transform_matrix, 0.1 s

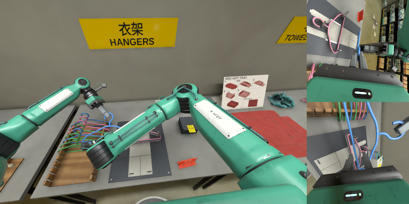R 443 148 206, 65 -1 -76, 76 1 65, 30. L 566 205 270, -53 -58 -62, -76 0 65, 6. Base. Camera 139 -6 743, 73 -8 -68, -11 -99 0
right matrix: -0.004 0.760 0.649 0.443 1.000 0.013 -0.010 0.148 -0.016 0.649 -0.760 0.206; gripper: 0.030
left matrix: 0.375 -0.763 -0.526 0.566 -0.816 -0.002 -0.578 0.205 0.440 0.646 -0.624 0.270; gripper: 0.006
base: 0.000 0.000 0.000

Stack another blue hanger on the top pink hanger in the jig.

right matrix: 0.000 0.762 0.647 0.444 1.000 0.010 -0.012 0.148 -0.016 0.647 -0.762 0.207
left matrix: 0.426 -0.678 -0.600 0.583 -0.818 -0.004 -0.576 0.173 0.388 0.735 -0.556 0.274; gripper: 0.000
